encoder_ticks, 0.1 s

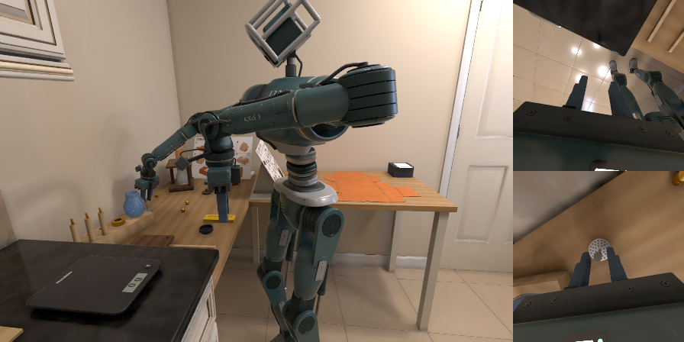R joints 73 46 -112 49 -91 47 57, 560 -499 61, 20 -20 -96, -73 -69 -1, 28. L joints 107 66 -113 123 92 -81 36, 371 272 271, -1 0 -100, -35 -94 0, 37. Torso joints 498. Base. Camera 515 830 536, -37 -89 -28, -92 39 -3
2881,2575,775,2604,1012,2578,2697,28,3266,2799,767,3450,3097,1127,2452,37,498,0,0,2048

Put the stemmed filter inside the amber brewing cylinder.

2883,2577,774,2606,1011,2579,2698,0,3266,2799,767,3451,3097,1127,2452,37,498,0,0,2048
